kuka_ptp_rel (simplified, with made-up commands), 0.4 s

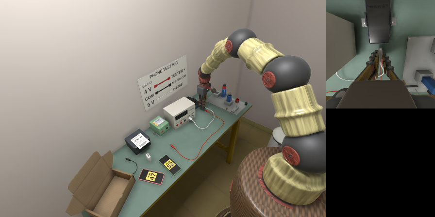R joints 47 43 29 64 1 43 -30, 519 -513 49, 2 -1 -100, -30 -95 0, 11. Torso joints 271. Base. Camera 203 426 844, 46 -63 -63, -86 -49 -14

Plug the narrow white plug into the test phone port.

PTP_REL {A1 -0.06, A2 0.32, A3 -0.18, A4 -0.37, A5 0.02, A6 0.21, A7 0.05}
GRIP(0.0)
